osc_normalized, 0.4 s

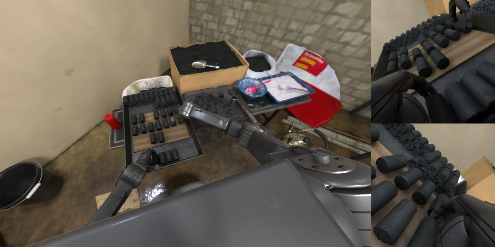R 572 -122 46, 0 1 -100, 100 4 0, 60, tips 13 3 104, 20 75 105, 5 75 105, -9 33 55, -18 33 50. L 357 77 33, 0 -26 -97, -100 0 0, 60, tips 12 -3 104, 20 -75 105, 5 -75 105, -8 -36 47, -18 -35 43. Base. Camera 120 -20 682, 53 -16 -84, -29 -96 0

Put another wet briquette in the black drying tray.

[-0.028, 0.000, 0.021, 0.000, 0.000, 0.000, -0.09, 0.005, 0.026, 0.003, -0.003, 0.006, 0.004, -0.001, 0.010, -0.003, -0.003, 0.002, -0.012, 0.005, 0.000, -0.009, -0.004, 0.002, 0.033, 0.000, 0.000, 0.000, -0.71, -0.002, 0.038, -0.001, 0.000, -0.035, 0.000, 0.000, -0.039, 0.000, 0.000, 0.000, 0.000, -0.001, 0.003, 0.006, 0.000, 0.000, 0.000]
